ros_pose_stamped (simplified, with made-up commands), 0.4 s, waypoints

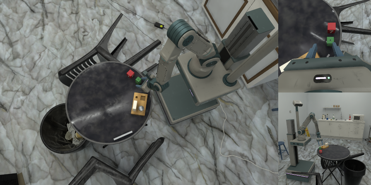R 456 -50 810, 36 -52 -78, -83 -56 -1, 53. Base. Camera 647 394 2058, -12 -29 -95, -93 36 1
pose: {position: {x: 0.4565, y: -0.0504, z: 0.8102}, orientation: {x: 0.832, y: -0.444, z: 0.296, w: 0.153}}
gripper: {position: 0.0526}
base: {forward: 0.0000, left: 0.0000, turn_left: 0.000}

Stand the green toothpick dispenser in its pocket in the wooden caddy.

pose: {position: {x: 0.4467, y: -0.0744, z: 0.8059}, orientation: {x: 0.823, y: -0.471, z: 0.275, w: 0.158}}
base: {forward: 0.0002, left: 0.0000, turn_left: 0.000}
